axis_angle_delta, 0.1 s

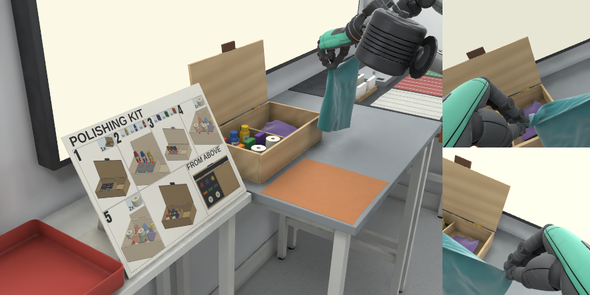R 551 -243 1081, 17 34 -93, 98 0 18, 0, tips 15 44 125, 24 51 125, 6 51 126, -10 43 56, -22 42 51. L 551 -29 1081, 17 -35 -92, -98 -1 -18, 0, tips 14 -41 124, 24 -48 125, 6 -50 126, -10 -43 56, -22 -42 51. Base. Camera 36 1218 1439, 53 -74 -42, -81 -58 0

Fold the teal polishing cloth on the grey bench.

right position: -0.1 0.7 0.0; rotation: 0.83 0.10 0.55 0.2; thumb: 0.0 1.3 -0.4; index: -0.2 -0.7 -0.3; middle: -0.1 -0.7 -0.3; ring: 0.0 0.0 0.0; little: 0.0 0.0 0.0
left position: 0.0 -0.6 0.1; thumb: 0.2 -1.0 -0.3; index: -0.1 0.4 -0.1; middle: 0.0 0.4 -0.2; ring: 0.0 0.0 0.0; little: 0.0 0.0 0.0
base: 0.0 0.0 0.0
